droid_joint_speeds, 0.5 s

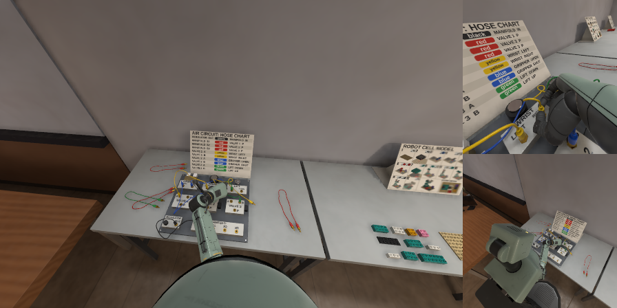R joints -24 7 87 -44 -61 116, 678 129 53, 62 26 -74, 39 -92 0, 0, tips 20 42 128, 24 69 131, 8 53 77, -14 50 69. Torso joints 755. Base. Head 3 44. Camera 112 5 889, 72 4 -70, 5 -100 0

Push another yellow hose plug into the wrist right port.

[0.00, 0.00, -0.01, 0.00, 0.01, 0.00, 1.00, 0.000, 0.000, 0.000, 0.000, 0.000, 0.000, 0.000, 0.000, 0.000, 0.000, 0.004, -0.001, 0.000, 0.000, 0.000, 0.000, 0.00, 0.00]
